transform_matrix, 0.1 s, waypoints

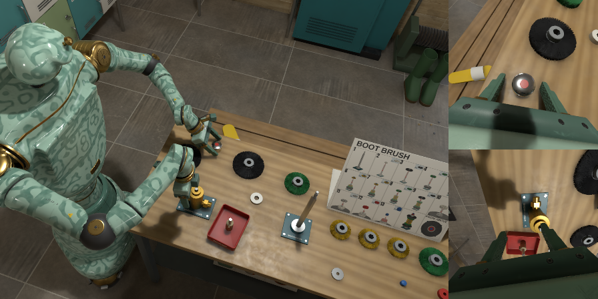R 511 -4 934, 10 2 -99, -18 98 0, 70. L 508 311 804, 64 11 -76, 15 -99 -1, 72. Base. Camera 741 -520 1994, -13 56 -82, 95 31 6
right matrix: -0.977 -0.185 0.102 0.511 -0.184 0.983 0.016 -0.004 -0.104 -0.003 -0.995 0.934; gripper: 0.070
left matrix: 0.756 0.154 0.637 0.508 0.112 -0.988 0.105 0.311 0.645 -0.008 -0.764 0.804; gripper: 0.072
base: 0.000 0.000 0.000

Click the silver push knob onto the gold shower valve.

right matrix: -0.938 -0.307 0.160 0.503 -0.310 0.951 0.006 -0.033 -0.154 -0.044 -0.987 0.936
left matrix: 0.756 0.153 0.636 0.508 0.113 -0.988 0.104 0.311 0.644 -0.007 -0.765 0.800
